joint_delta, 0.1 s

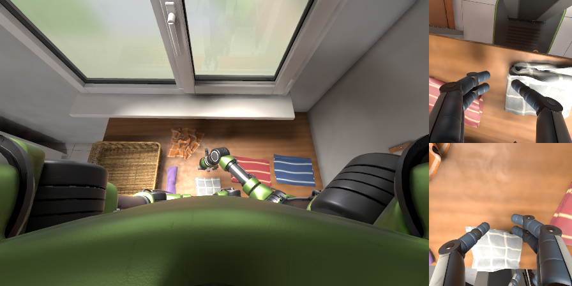R joints -39 -7 79 40 -59 102, 304 35 74, 0 -3 -100, 18 -98 3, 37, tips 0 -27 146, 12 26 147, -12 26 147. L joints -84 -6 77 -6 -100 -2, 132 -55 59, 9 -18 -98, -3 98 -18, 36, tips 0 27 145, 12 -26 147, -12 -26 146. Torso joints 824. Base. Head 0 69. Camera 87 -1 1054, 36 0 -93, 0 -100 0

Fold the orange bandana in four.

R514497504510495488501t500500500i500500500m500500500 L503464552508505511501t500501500i500499500m500500500 B500500500
